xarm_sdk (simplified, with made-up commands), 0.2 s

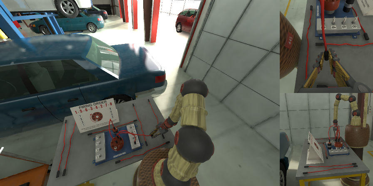R 338 -67 68, 4 54 -84, 100 -2 4, 17. Base. Camera 53 162 1013, 66 -22 -71, -32 -95 0
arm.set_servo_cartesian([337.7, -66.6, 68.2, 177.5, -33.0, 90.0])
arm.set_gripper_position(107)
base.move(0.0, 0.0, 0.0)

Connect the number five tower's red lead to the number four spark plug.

arm.set_servo_cartesian([342.8, -49.4, 80.9, 177.7, -37.6, 88.5])
arm.set_gripper_position(1)
base.move(0.1, -0.1, 0.0)
